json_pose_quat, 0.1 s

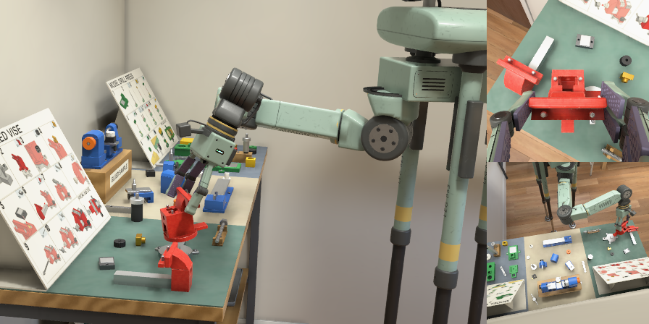R 722 215 943, 44 7 -90, 23 -97 4, 79. Base. Camera 836 1540 1355, -17 -96 -24, -99 16 4
{"arm": {"position": [0.722, 0.215, 0.943], "rotation": [0.009, -0.967, -0.116, -0.227], "gripper": 0.079}, "base": [0.000, 0.000, 0.000]}

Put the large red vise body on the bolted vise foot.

{"arm": {"position": [0.720, 0.202, 0.940], "rotation": [-0.002, -0.969, -0.074, -0.235], "gripper": 0.069}}
